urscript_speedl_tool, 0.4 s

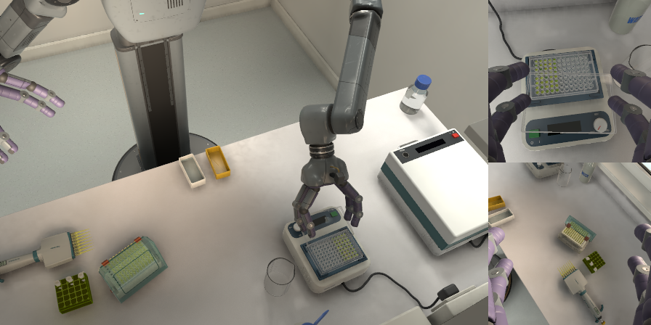R -412 737 590, 70 63 -34, -21 -27 -94, 151, tips 22 -87 176, 22 87 176, -22 87 176, -22 -87 176. L 275 972 503, 19 74 -65, -96 0 -28, 96, tips 22 58 176, 22 -57 176, -22 -61 176, -22 62 176. Camera 1123, 5 82 57, 100 -6 0

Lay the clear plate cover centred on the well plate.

speedl(in_tool([0.000, 0.000, 0.000, 0.00, 0.00, 0.00]), a=5) # right
rq_move(0) # right
set_thumb([0.000, 0.000, 0.000]) # right
set_index([0.000, 0.000, 0.000]) # right
set_middle([0.000, 0.000, 0.000]) # right
set_ring([0.000, 0.000, 0.000]) # right
speedl(in_tool([0.064, -0.025, 0.083, 0.20, -0.01, -0.23]), a=5) # left
rq_move(93) # left
set_thumb([0.000, 0.000, 0.000]) # left
set_index([0.000, 0.000, 0.000]) # left
set_middle([0.000, 0.005, -0.001]) # left
set_ring([0.000, -0.007, -0.001]) # left
